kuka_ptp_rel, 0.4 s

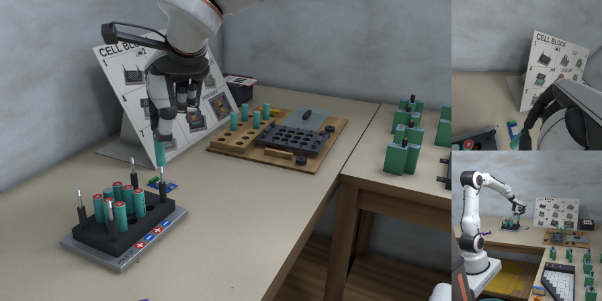R joints -3 8 105 -46 46 56, 676 -24 150, 8 8 -99, 76 -65 1, 2, tips 25 49 155, 26 82 157, 9 64 89, -14 61 80, -31 59 72. Torso joints 395. Base. Camera 173 497 469, 51 -74 -44, -83 -56 0

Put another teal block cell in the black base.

PTP_REL {A1 -9.93, A2 1.55, A3 -2.06, A4 -5.91, A5 6.73, A6 8.38}
GRIP(0.0)
